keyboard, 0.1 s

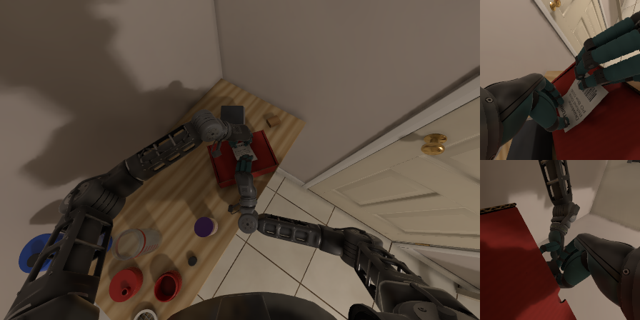R 23 574 232, 19 21 96, -31 -91 27, 16, tips 15 31 124, 21 61 125, 4 62 125, -12 62 122. L 2 596 312, -2 99 11, -95 2 -31, 30, tips 15 -24 124, 21 -69 125, 4 -69 125, -13 -70 121. Base. Camera 1521, 0 93 38, 100 0 0

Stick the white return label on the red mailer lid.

L> f2
